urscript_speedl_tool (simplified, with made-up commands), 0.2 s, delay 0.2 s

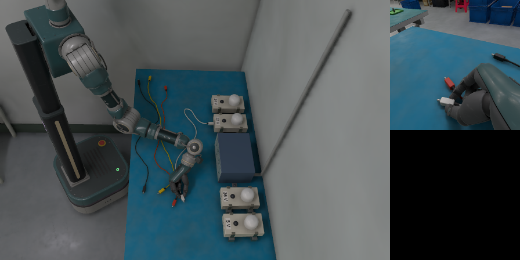R 70 1460 648, 24 73 -64, -94 1 -34, 0, tips 16 35 125, 16 57 125, 6 44 72, -10 40 64, -21 39 58. Base. Camera 2224, 7 82 56, 100 -9 0

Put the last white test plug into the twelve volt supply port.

speedl(in_tool([0.077, -0.022, -0.120, 0.40, 0.04, -0.42]), a=5)
rq_move(255)
set_thumb([0.000, 0.000, 0.000])
set_index([0.000, 0.000, 0.000])
set_middle([0.000, 0.001, -0.009])
set_ring([0.000, -0.001, -0.005])
set_little([-0.002, -0.002, -0.006])
set_base([0.000, 0.000, 0.00])
